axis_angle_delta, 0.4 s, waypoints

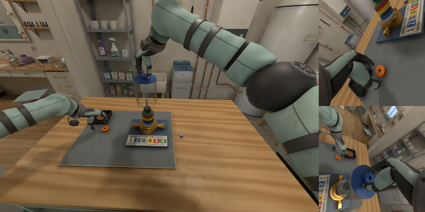R 596 72 311, 0 0 -100, 71 71 0, 26, tips 13 19 104, 18 59 105, 4 58 105. L 573 314 61, 0 0 -100, -81 58 0, 48, tips 13 -9 104, 18 -70 106, 3 -70 106. Base. Head 1 28. Camera 156 5 487, 81 2 -59, 2 -100 0

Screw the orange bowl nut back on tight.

right position: -0.1 0.0 -8.5; rotation: 0.53 0.81 0.25 0.2; gripper: 1.2; thumb: 0.2 1.9 -0.6; index: -0.1 -1.3 -0.4; middle: 0.0 -0.6 -0.2
left position: 2.1 -0.8 -0.1; rotation: 0.01 0.00 -1.00 19.9; gripper: 4.8; thumb: 0.0 0.0 0.0; index: 0.0 0.0 0.0; middle: 0.0 0.0 0.0
base: 0.0 0.0 0.0
